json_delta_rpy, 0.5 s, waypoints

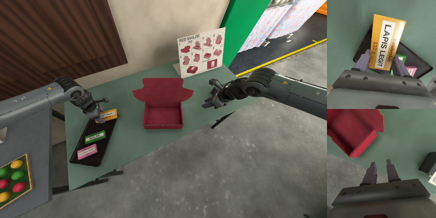R 555 -248 180, 21 31 -93, 83 -56 0, 30. L 513 389 94, 0 0 -100, -96 -29 0, 60. Base. Head 0 62. Camera 224 0 738, 47 0 -88, 0 -100 0

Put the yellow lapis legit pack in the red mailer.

{"right": {"position": {"x": 0.0, "y": 0.2, "z": 0.0}}, "left": {"position": {"x": -6.0, "y": -189.6, "z": 34.1}, "rotation": {"roll": -0.3, "pitch": 0.3, "yaw": 32.2}, "grip": 0.60}, "base": {"forward": 0.0, "left": 0.1, "turn_left": 0.0}}
